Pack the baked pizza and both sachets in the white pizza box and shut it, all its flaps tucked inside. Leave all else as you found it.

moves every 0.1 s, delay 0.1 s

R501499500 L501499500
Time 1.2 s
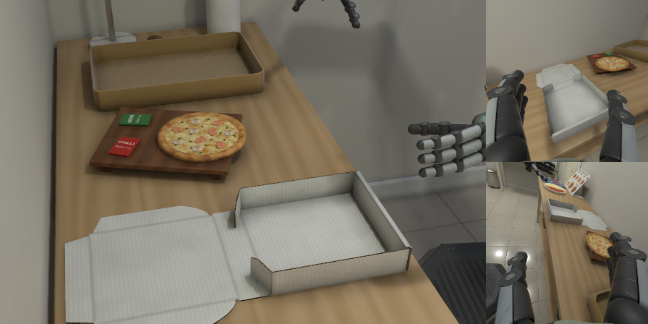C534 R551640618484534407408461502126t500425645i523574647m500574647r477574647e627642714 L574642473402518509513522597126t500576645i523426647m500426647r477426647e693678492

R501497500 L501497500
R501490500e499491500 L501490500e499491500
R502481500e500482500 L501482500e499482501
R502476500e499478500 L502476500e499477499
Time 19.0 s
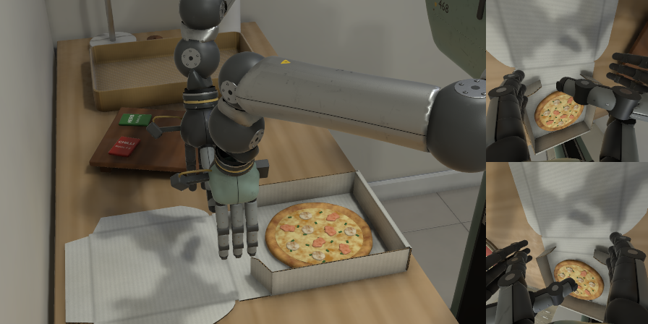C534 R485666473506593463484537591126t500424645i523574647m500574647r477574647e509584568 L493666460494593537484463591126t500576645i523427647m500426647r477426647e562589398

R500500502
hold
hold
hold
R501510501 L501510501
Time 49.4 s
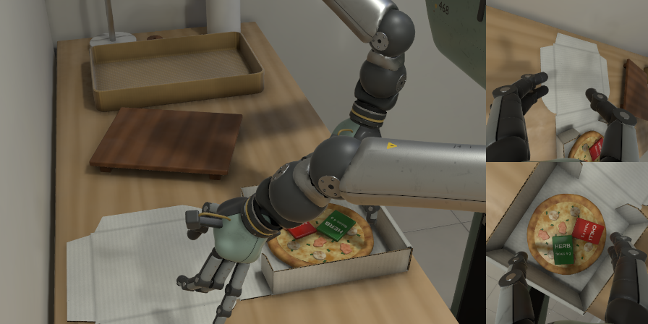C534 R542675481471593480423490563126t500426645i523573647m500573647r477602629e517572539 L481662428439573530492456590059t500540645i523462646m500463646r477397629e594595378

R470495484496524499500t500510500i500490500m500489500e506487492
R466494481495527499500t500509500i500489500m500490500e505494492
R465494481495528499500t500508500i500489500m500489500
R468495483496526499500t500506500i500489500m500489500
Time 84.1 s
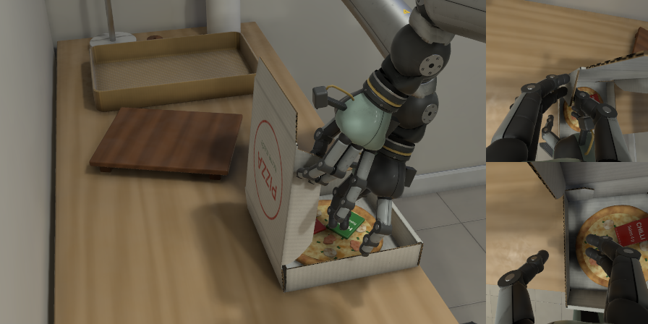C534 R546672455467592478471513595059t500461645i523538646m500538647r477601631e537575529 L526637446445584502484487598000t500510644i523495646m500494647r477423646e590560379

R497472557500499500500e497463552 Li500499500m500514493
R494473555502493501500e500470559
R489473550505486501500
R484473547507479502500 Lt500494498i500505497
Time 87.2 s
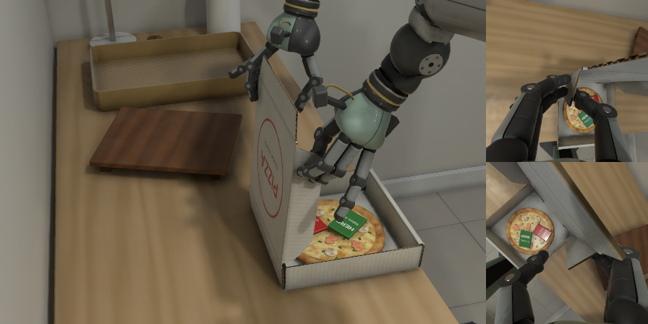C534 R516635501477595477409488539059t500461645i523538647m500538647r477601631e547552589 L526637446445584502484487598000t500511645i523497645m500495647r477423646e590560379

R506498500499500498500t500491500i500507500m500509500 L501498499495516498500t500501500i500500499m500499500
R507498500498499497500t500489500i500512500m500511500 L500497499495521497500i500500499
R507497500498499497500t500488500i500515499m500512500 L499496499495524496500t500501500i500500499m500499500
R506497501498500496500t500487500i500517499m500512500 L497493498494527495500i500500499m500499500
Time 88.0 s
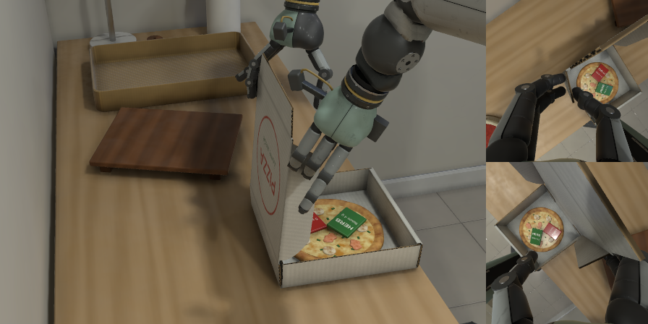C534 R520634501487595472407498537098t500442645i523559647m500558647r477601631e548553592 L525634446466592520550499587011t500517645i523487646m500489647r477419644e596561374

R504495501497498493500 L505495507501520490500i500482499m500486500r500487491
R507494503496497491500 L509495506505513491500t500512500i500482499m500487500r500488492
R510494504494497490500 L513496505509506492500t500511500i500483498m500488500r500491493
R514493504493498488500m500496500 L518496504511502493500t500511500i500483498m500488499
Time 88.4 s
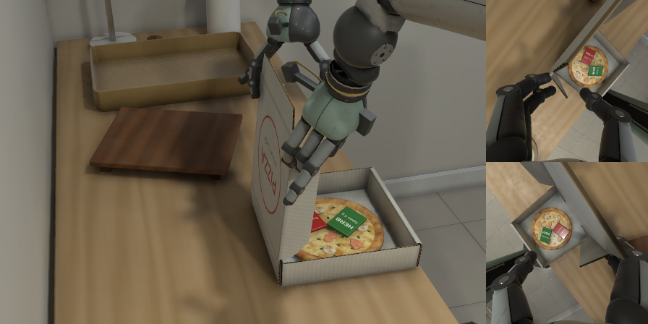C534 R522632502500594466407512534102t500441645i523559647m500561646r477601630e549554595 L528632448486594530570488571041t500531645i523466645m500473647r477402633e593558376

R516494504493499488500 L520497504511500493500t500512500i500489500m500488500
R514495504492501488500 L517497505512498493500t500512500i500495502m500488500
R511496503490504488500m500497501 L515497506515496494500t500513500i500497502m500488500
R508496501487509488500 L512497506517491496500t500513500i500496502m500488500
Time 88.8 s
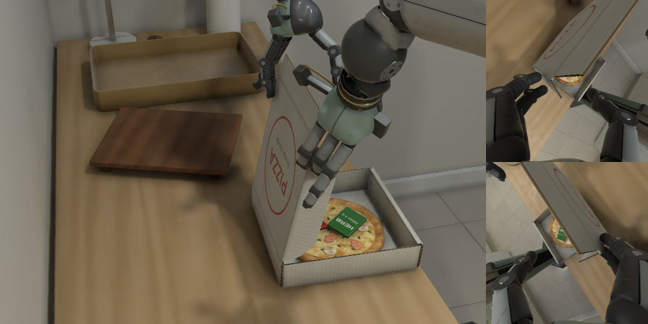C534 R528629503516588455411532532100t500441645i523559647m500559646r477601630e551559602 L536631451495588547566468568067t500544645i523453645m500459647r477398629e598563371

R508496499484513488500m500497501 L510497507520487497500t500513500i500492501m500488500
R507497498482514489500 L510496507521486499500t500513500i500489500m500488500
R507497499482513490500 L510496506521487500500t500508500i500490500
R507498501484510492500m500496501 L510496505519490500500t500504500i500494500m500495500
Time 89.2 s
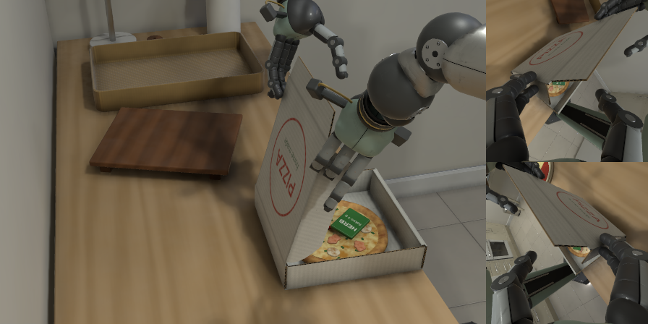C534 R530628502519571432425555537101t500441645i523559647m500559646r477601630e558570615 L539629454487571569552446566096t500558645i523443647m500444647r477398629e610575362

R508499503486505493500m500495501 L510497503515495500500i500499500m500498500
R509501505488499494500 L511499502513501500500i500503500
R509503506490495495500m500493501 L513500502511504500500i500504500m500503500
R511504505492495496500m500492501 L515501502509505500500i500505500
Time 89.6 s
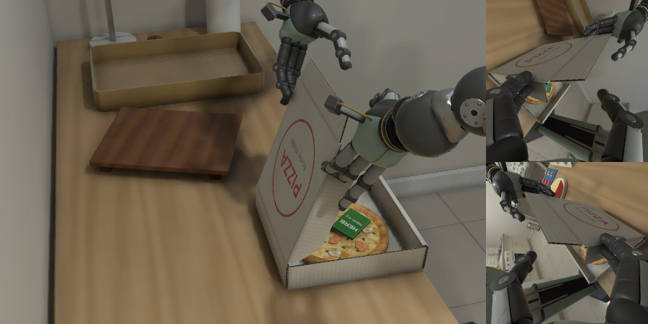C534 R534627504521555419432568529102t500441645i523559647m500561646r477601630e567579624 L544628455483555582548433556105t500559645i523438646m500437646r477398629e622583357

R514506505495496497500m500492501 L516503503507505500500i500505500m500507501
R518508504497496498500m500492501 L518506505504504500500i500505501m500508502
R520510503499497499500m500492501 L519508507501503500500i500505501m500510502
R522512503501496500500m500492502 L520511507499504500500m500511502
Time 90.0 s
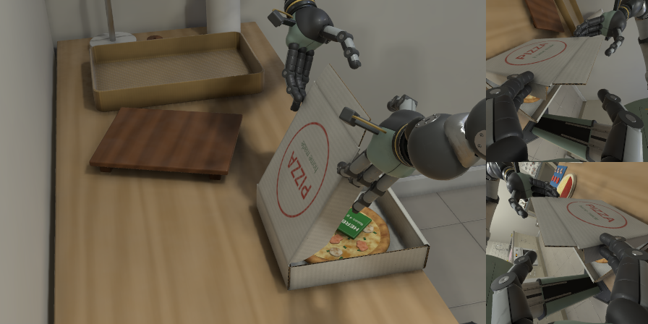C534 R539630507526549417434572522101t500441645i523559647m500560646r477601630e571582627 L551630455487550586550428549107t500560645i523442646m500435645r477398629e627585355

R522514504502495500500m500491502 L520514507498505500500m500513503
R520517503503495500500 L520516507497506499500m500514503
R520518503505493500500 L519517506496507498500i500499500m500514503
R520520503509490501500e484493488 L519519507491510497500i500498500m500515502e480494503
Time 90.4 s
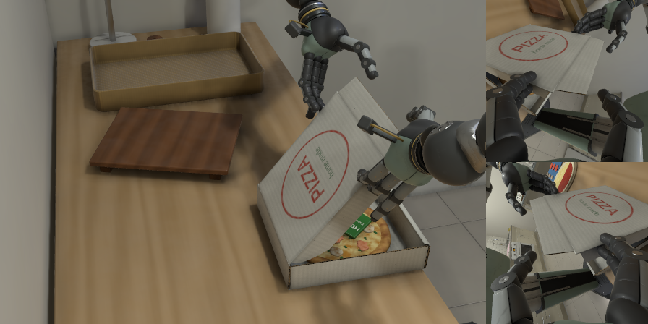C534 R547636509530553421432570522099t500441645i523559647m500557647r477601630e573583628 L559636457493554584552430549105t500560645i523445647m500437646r477398629e629586355

R519521502513488503500 L517520508487512497500m500514502
R518522501516488504500 L516521508484512497500i500498500m500514502
R517523500516490505500m500496501 L515523508484510497500
R516523500513495505500 L513523508487505498500m500511501
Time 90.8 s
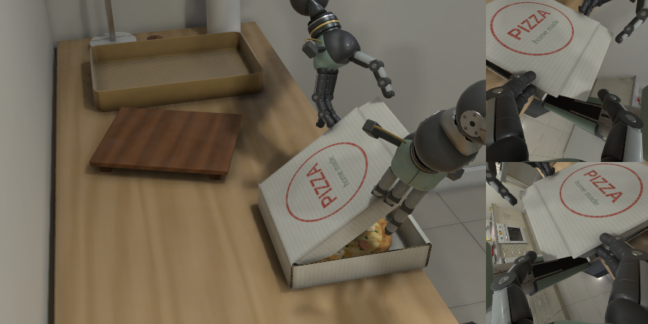C534 R555646510538569438426563525096t500441645i523559647m500554647r477601630e566580623 L566646459507569572556438555099t500560645i523444647m500443647r477398629e620584357

R514523499509500503500m500498500 L512522508490500499500i500497500
R512522499508502503500m500499500 L510522508492498499500i500495499m500508500
R509520499507502502500 L508520507493498499500m500506500
R505512499504501501500m500500499 L504512503m500505500
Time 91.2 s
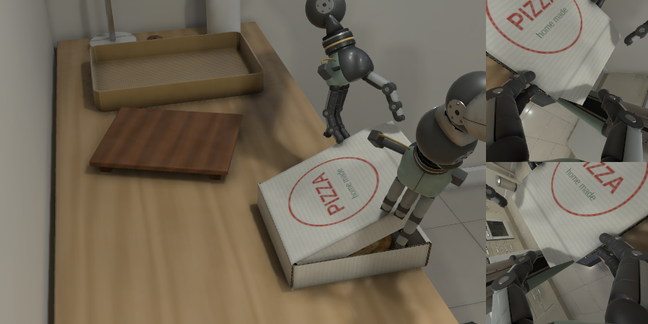C534 R560656510534579449424555534097t500441645i523558647m500555647r477601630e560579617 L570655462508579561554445564096t500560645i523443647m500446647r477398629e612584360

L501504501498501500500m500504500
Rm500501500 Li500501500m500502500
Lm500501500
Rm500502501 Lm500499500
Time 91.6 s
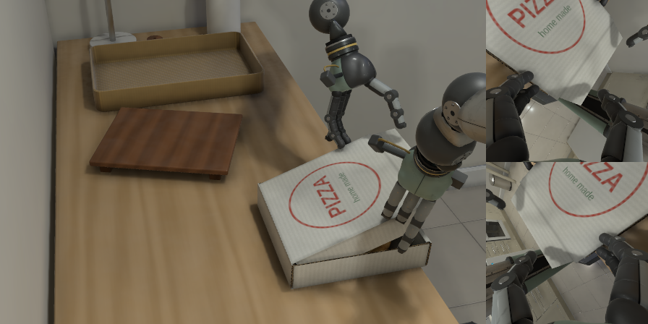C534 R560658510533580450424554536097t500441645i523558647m500556647r477601630e558580616 L571658462509580559553446565095t500560645i523441646m500447647r477398629e610585361

Rm500502500 Lm500499500
Lm500498500
Rt500501500r500501499 Lt500498500i500502500m500501500
R501501500501501501500t500504500i500496500m500497500 L500501501498499501500t500495500i500505501m500500499
R500503500503503503500t500508500i500493500m500493500 L500502500496497502500t500491500i500508501m500499500
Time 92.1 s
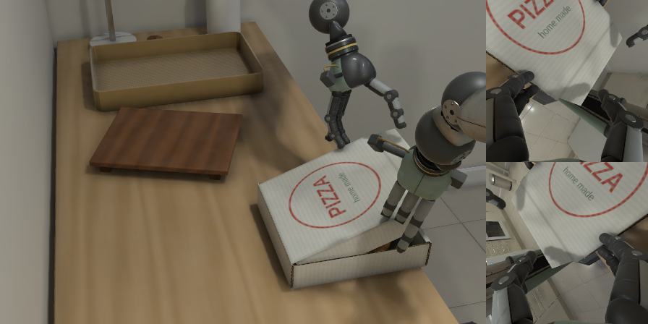C534 R560658510533580450423554536099t500441645i523558647m500558647r477601630e558580616 L571657462509580559553446565096t500560645i523442646m500446647r477398629e610585361

R500504501504503504500t500511500i500490500m500490500 L500503500495497502500t500489500i500511500
R500504501505502504500i500488500m500489500 L500503499494498502500t500490500i500511500m500499500
R500504501506502505500t500507500i500495500m500496500 L500503498493499502500t500492500i500504500
R500504501506501505500t500505500i500495500m500496500 L500503498492499502500i500504500
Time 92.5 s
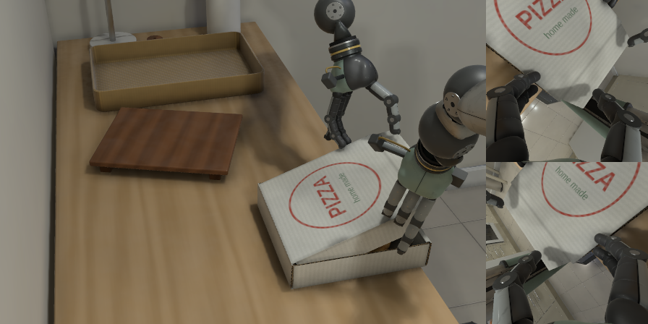C534 R560660510527584454422548541081t500450645i523549647m500549647r477601631e557579614 L570659462504585553552453571087t500550645i523452647m500445647r477398629e607584362

R500503502505500505500t500495500i500499500 L501503498493500501500t500503500i500503500m500503500
R499502503505499504500t500503500i500492500m500492500r500500499 L501502498494501501500t500506500i500500499m500501500
R500501506502503503500t500513499i500485499m500484499r500497502 L503501495497497502500t500503500i500502500m500504500
R502500508499510502500t500524497i500481498m500480497r500495504e512501514 L506500493500490502500t500497500m500505500e515499492
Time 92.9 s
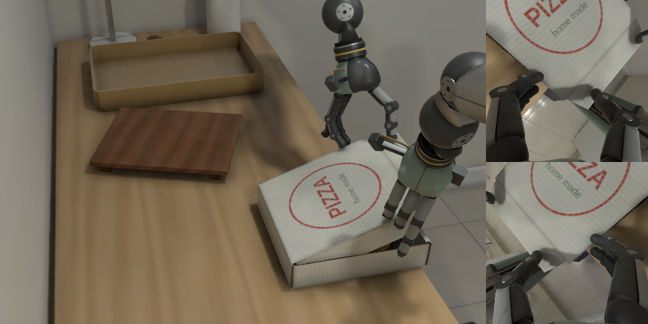C534 R559661511521590461420539545076t500450646i523543647m500544647r477600631e554577611 L570661461502590544553461575084t500549645i523456647m500447647r477398629e603582365

R506501508496516499500t500502499i500504500m500503500r500499501e520507524 L509501495504485501500m500505500
R508502505493519497500t500494500r500509492e524511526 L509502499508482501500t500495500m500505500
R508503500493516497500t500488500r500510492 L506502503507483501500m500505500
R506501496496511499500t500493500m500506500 L503501506504488501500m500505500
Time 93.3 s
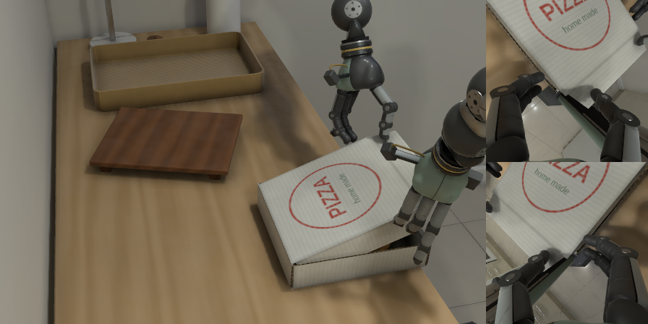C534 R560662513513587452431542559058t500461645i523537646m500537647r477596635e562580620 L572661459491587549537458582078t500547645i523457647m500452647r477398629e613584360

R504501491499507500500t500497500 L500501510501494501500t500497500i500505500m500505500
R503499485r500501499 L497500515t500502500i500499500m500501500
R504499483 L496500517500500500500t500499500i500499500m500501500
R505499483 L497499517
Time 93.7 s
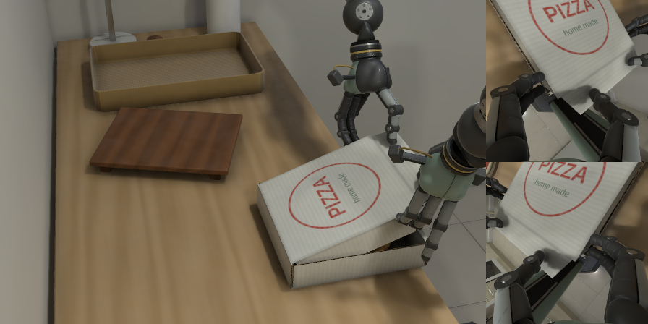C534 R562662510508585448439545565070t500455645i523547646m500543647r477603629e561582619 L572662463485585550528456585071t500545645i523454647m500457647r477398629e612586360

R504499488t500501500i500494500 L498499512i500502500
R503499494i500497500m500492500 L500498507m500511501
Ri500499500m500487501 Lm500517501
Rm500484501 Lm500520501
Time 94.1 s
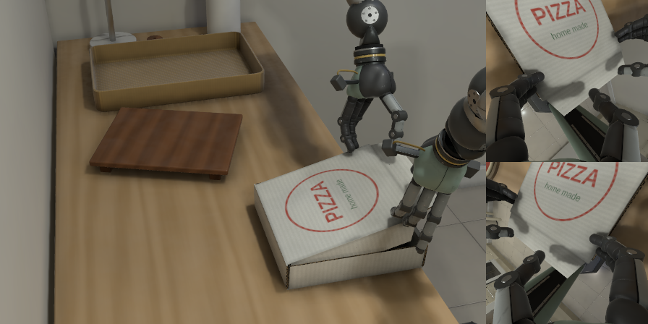C534 R563662506507586449439544566081t500455645i523543646m500554646r477603629e557581615 L571662467485586549527456585083t500545645i523457647m500444646r477398629e607586363

Rm500482501 Lm500523501
Rm500480501 Lm500525500
Rm500478500 Lm500527500
Rm500476500 Lm500529499
Rm500475500 Lm500531499
Rm500474499 Lm500533498
Rm500472499 Lm500535497
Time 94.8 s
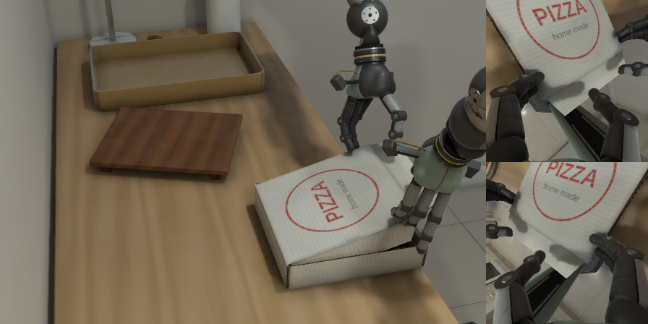C534 R563663506507586449439544566079t500455645i523543646m500552646r477603629e557581615 L571662466485586549527456586081t500544645i523457647m500446646r477398629e607586363

Rm500471498 Lm500536497
Rm500470498 Lm500537496
Rm500469497 Lm500538495
Rm500467497 Lm500539494
R502499494m500466497 L499498506m500539494
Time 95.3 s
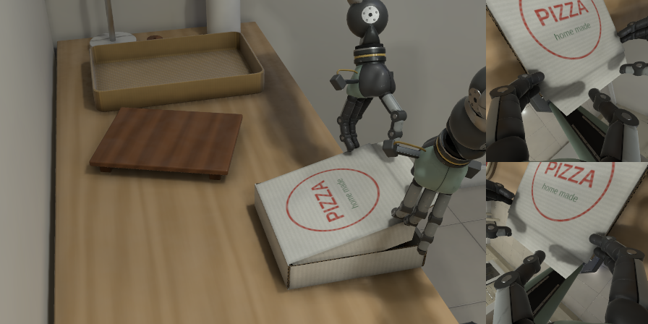C534 R562663506507586450440543567078t500455645i523543646m500551646r477603629e557581615 L571662466485586548526457586077t500545645i523457647m500450646r477398629e607586363

R498500498m500505501 L498500500m500492502 B497500500
R494499498499499500500m500519503 L495500497m500477505 B494500499
R493499498m500523503 L494499497m500474505 B490500498
R492499497m500519501 L493499497 B488500498
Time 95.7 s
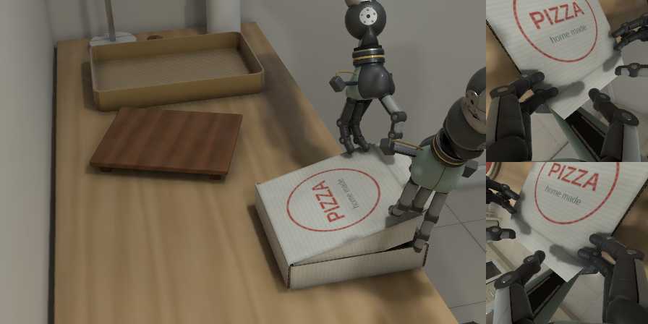C534 R562662505508585448439545565056t500455645i523543646m500529646r477603629e558582615 L570662467485585550528455585054t500545645i523457647m500473645r477398629e607586363

R490499496m500514500 L491499496500499500500m500492500 B488500498
R491499497500499500500m500510499 L491499496 B490500498
R492500497 L491500497 B491501498
R495501498 L495500498 B494501499
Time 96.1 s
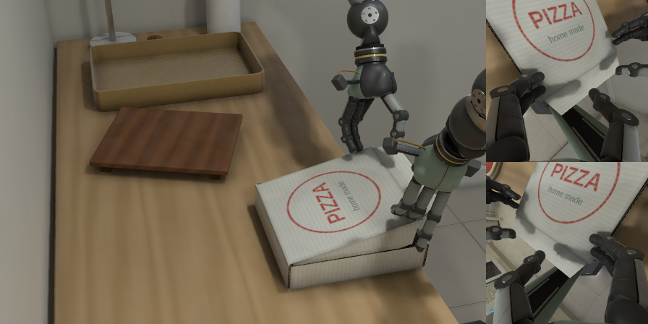C534 R563662505508585448438545564074t500455645i523543646m500547647r477603629e562581615 L571661468485585550528455585069t500545645i523457647m500458647r477398629e611586365

R499500499m500501500
Rm500499500 L500499500
Rm500496500
Rm500494500
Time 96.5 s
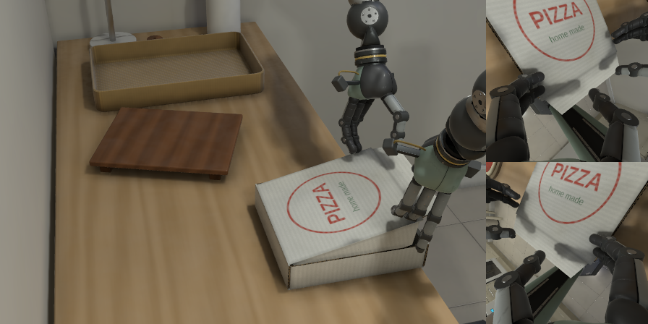C534 R563662505508585448438545564076t500455645i523543646m500549646r477603629e563581614 L571662467485585550528455585070t500545645i523457647m500457647r477398629e612586365

hold
hold
hold
hold
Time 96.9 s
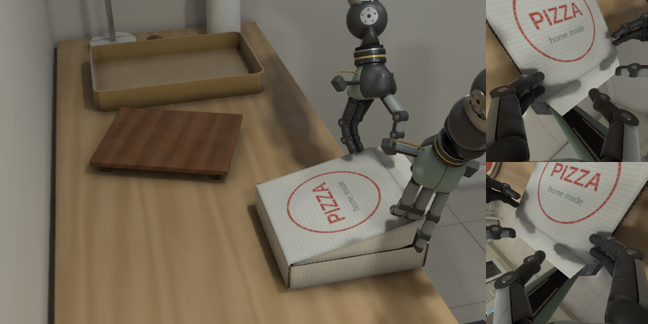C534 R563662505508585448438545564071t500456645i523543646m500544646r477603629e563581614 L571662468485585550528455585070t500545645i523457647m500457647r477398629e612586365

R499499509 L503500492
R497499517 L505500483
R498501519499500499500 L506502481501501500500
R498504516499498499500 L506505484502503500500
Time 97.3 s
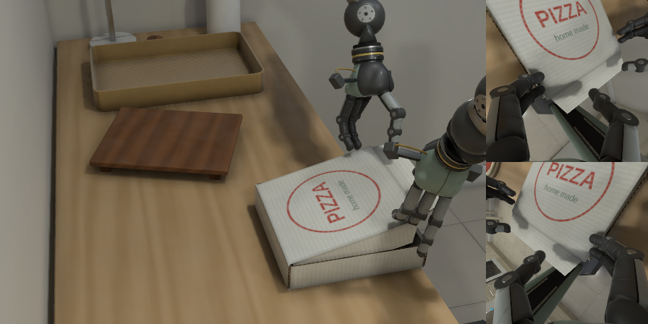C534 R562662508508585448438545564070t500456645i523543646m500544646r477603629e566582618 L572662464485585550528455585070t500545645i523457647m500457647r477398629e616586363

R498512512499494498500 L504513488503506499500
R499517507499492498500 L502518492503508498500
R500512503499494499500 L501513496
R501504501 L501504500500502500500
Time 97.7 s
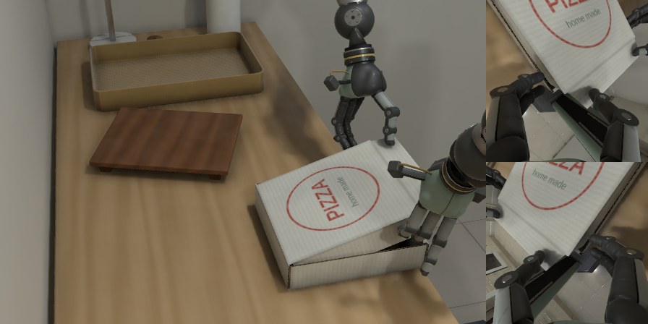C534 R562667513514584447435548559070t500455645i523543646m500544646r477603629e570584621 L573667458490583554534452581070t500545645i523457647m500457647r477398629e622589360

R502499501500500500500
hold
hold
R500498498503501503500 L500498501497499501500
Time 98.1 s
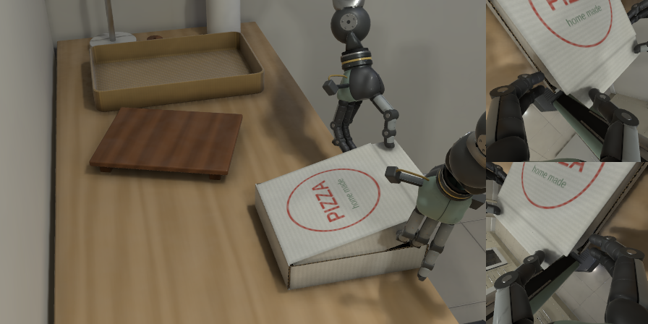C534 R562668514515583447434549558070t500455645i523543646m500544646r477603629e570584621 L573668458491583554536452580070t500545645i523457647m500457647r477398629e622589361

R499496496506501505500 L499497504494499501500
R501496493505501504500 L498497508495499501500
R503498490 L498498510
R504500489 L499499511
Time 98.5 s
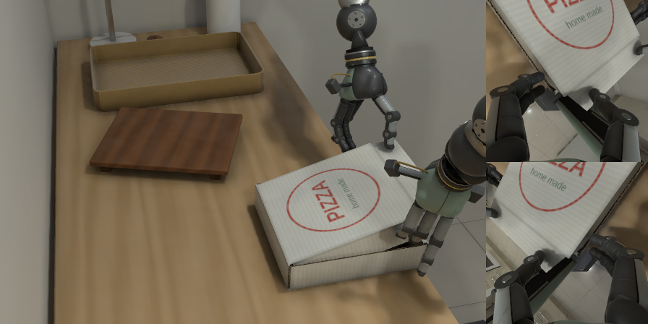C534 R561667512511587452433542561070t500455645i523543646m500544646r477603629e566583618 L573667460490586549535457583070t500545645i523457647m500457647r477398629e618588362

R504499488 L499499512
R504499487 L498499514i500505500
R504499486i500490501e490499487 L497499514i500511501
R504499489i500484501e492496491 L498499512i500516501
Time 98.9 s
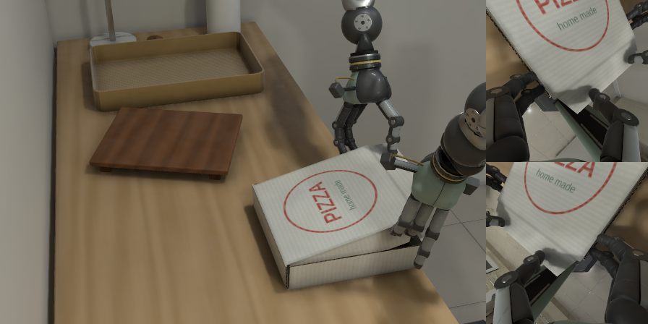C534 R562667508509588453434541563071t500455645i523555645m500544646r477603629e562583614 L572667464489587548534458584071t500545645i523445645m500456647r477398629e613588365

Ri500478502m500495501e496500494 Li500522501m500505500
Ri500474502m500493501 Li500527501m500507500
Ri500470501m500492501 Li500530501m500508500
Ri500468501m500491501 Li500533500m500509500
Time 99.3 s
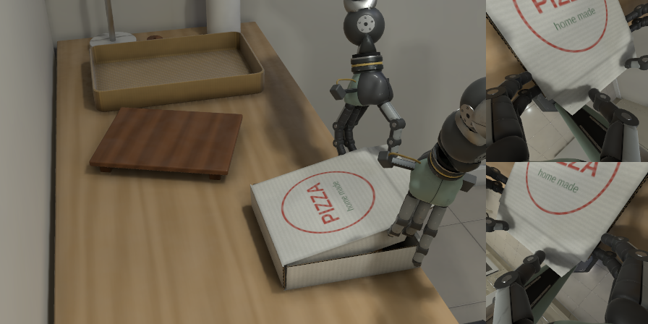C534 R562667507509588453435540564075t500456645i523559645m500548646r477603629e561582612 L571668465489587547532458585074t500544645i523440645m500452646r477398629e611588366

Ri500465500m500491500 Li500536500m500509500
Ri500463499m500491500 Li500539499m500509500
Ri500461498m500491500 Li500540498m500509500
Ri500459497m500491500 Li500542497
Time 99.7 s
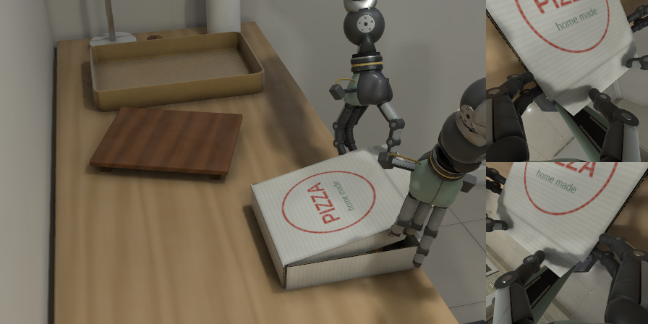C534 R562667507508588454435540565072t500456645i523556645m500545647r477603629e561582612 L571668465489588547531459585071t500544645i523443645m500455646r477398629e611588366

Ri500458497 Li500543496
Ri500457496 Li500545495
Ri500456495 Li500546494
Ri500455494 Li500547493
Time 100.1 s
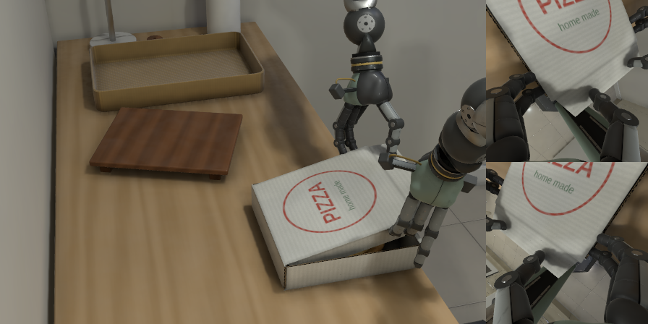C534 R562667508508589454435539565068t500455645i523553646m500542647r477603629e561582613 L571668464488588546531459586068t500545645i523446646m500459647r477398629e611588366

Ri500453493 Li500548492
Ri500453492m500496499 Li500548492m500502500
Ri500453492m500497499 Li500548492
Ri500453492m500498500 Lm500500501
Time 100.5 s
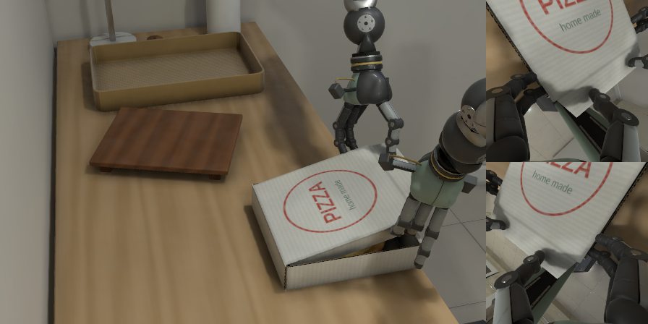C534 R562667508507589454436539566067t500455645i523551646m500540647r477603629e561582613 L571668464488588546530459586066t500545645i523449645m500461646r477398629e611588366

Rm500499500 Lm500499501
Ri500453491m500500501 Li500548491m500498500
R506498489497494500500m500501500 L500497511503506502500m500497500
R506497489501491503500m500501500 L500496511497509503500
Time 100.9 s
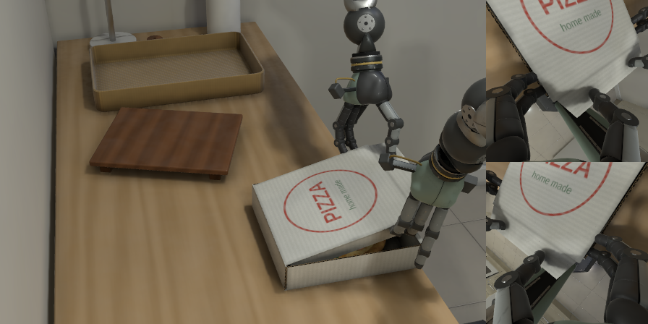C534 R562667508507589454436539566067t500455645i523550646m500540647r477603629e561582613 L571668464488588546530459586067t500545645i523449645m500460647r477398629e612588366

R506496489506488506500m500502500 L500495512490512504500i500531498m500501500
R505498489508487508500i500453491m500503500 L500497513488513504500t500496499i500513501m500504499r500501501
R505499488508490509500 L500499513487511505500t500492499i500511501m500507499r500504503
R505501487509497510500e476486453 L499501513486504506500t500489499i500518501m500510499r500506505e458484536
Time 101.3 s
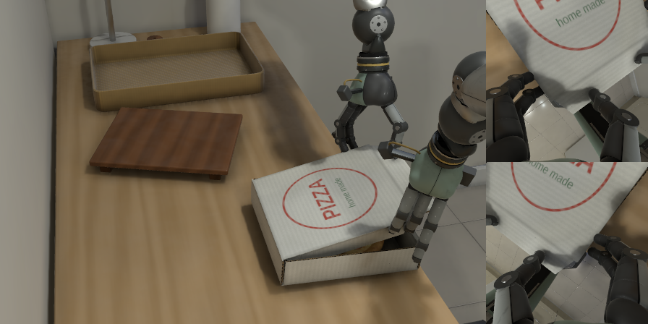C534 R562667508502594467427524564069t500455645i523548646m500542647r477603629e555578604 L572668464489594532538474589068t500543645i523441645m500457647r477398630e603584371

R505502485509504512500i500456490e475485442 L498502515486496507500t500489499i500523501m500515498r500506505
R504502483506510510500e480489442 L496502516488489507500m500516499r500506505
R503501482504514507500 L493501517492485506500r500506505e462479550
R503501482503515505500 L492501516494484505500t500496500i500523502m500516499r500507505e468473551
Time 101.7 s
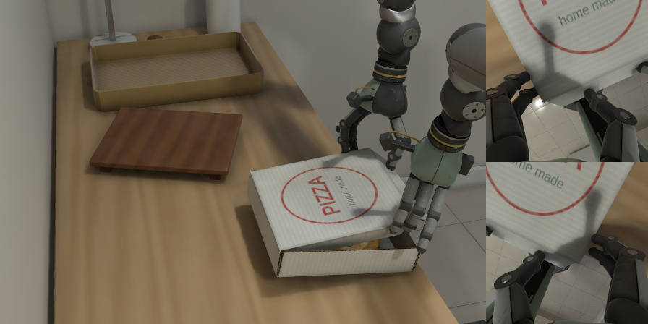C534 R562669505485597482436505577070t500455645i523542646m500543647r477603629e546573584 L571670467480597512527494596064t500536644i523440645m500454647r477405635e586579387

R501503490504514504500i500497500e494491454 L495503509493484503500t500496500i500515500m500511499r500506504e475475545
R501505496502509503500i500524507e498491470 L499505504496490501500t500509501i500501500m500492500r500490491e487485531
R502506499502504502500i500531507e499493484 L501506501497496500500t500512501i500497500m500488501e493491516
R503507500502501501500i500526504e499499488 L503508500r500490492e496496513
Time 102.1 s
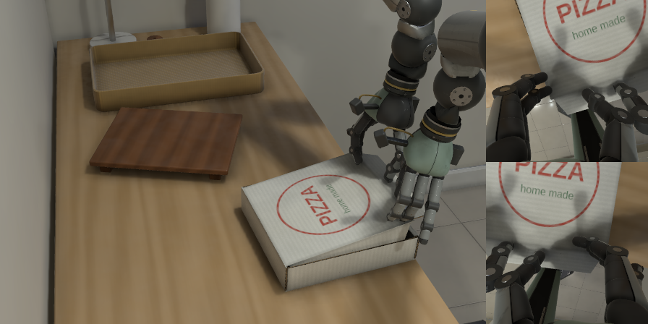C534 R562671501478597488451499587070t500455645i523522644m500543647r477603629e543569564 L569671471475597501508501600052t500535644i523461646m500466646r477406636e576569406

R504510501502500501500 L504510500497500501500t500508500r500495496e494498514
R503513501503500502500 L504512500496500501500t500506500m500498500e493503515
R503514502504500502500 L504514501496500500500t500505500e492508517
R503509501 L503509501
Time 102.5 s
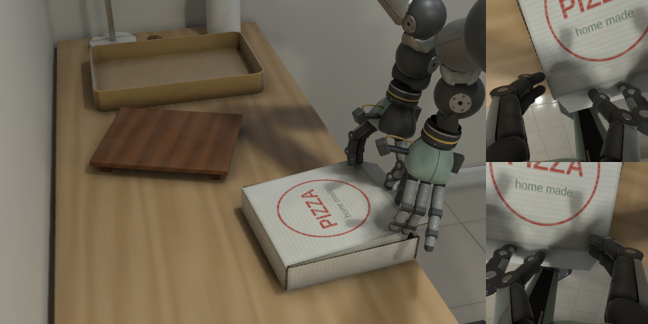C534 R563676502476597492451495587069t500456645i523542647m500543647r477603629e542570558 L570676470475597496508506600069t500544645i523458646m500457647r477398629e573568412

R502503500501500501500t500499500
hold
L501499501
R501499501500500500500 L501499500
